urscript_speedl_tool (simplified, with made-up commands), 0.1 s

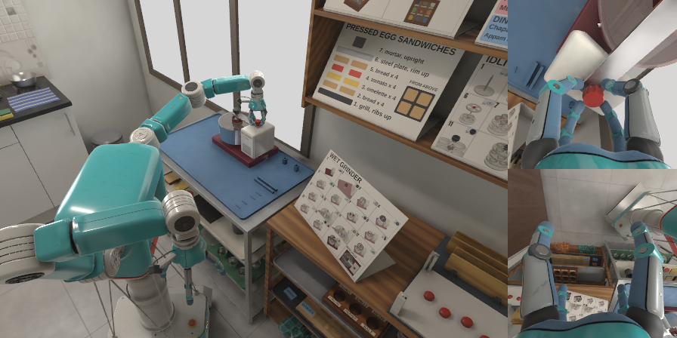R -149 699 463, 0 100 0, -5 0 100, 126, tips 0 -73 123, 72 0 123, 0 72 123, -72 0 123. L 19 818 1390, 2 100 0, -61 1 79, 38, tips 0 26 123, 26 0 123, 0 -26 123, -26 0 123. Base. Camera 1035, 0 63 78, 100 0 0

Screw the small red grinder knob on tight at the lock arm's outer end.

right: speedl(in_tool([0.000, 0.000, 0.000, 0.00, 0.00, 0.00]), a=5)
right: rq_move(0)
right: set_thumb([0.000, 0.000, 0.000])
right: set_index([0.000, 0.000, 0.000])
right: set_middle([0.000, 0.000, 0.000])
right: set_ring([0.000, 0.000, 0.000])
left: speedl(in_tool([0.000, -0.003, 0.005, 0.00, 0.00, 0.07]), a=5)
left: rq_move(182)
left: set_thumb([0.000, -0.016, -0.008])
left: set_index([-0.016, 0.000, 0.000])
left: set_middle([0.000, 0.020, 0.000])
left: set_ring([0.016, 0.000, 0.000])
set_base([0.000, 0.000, 0.00])
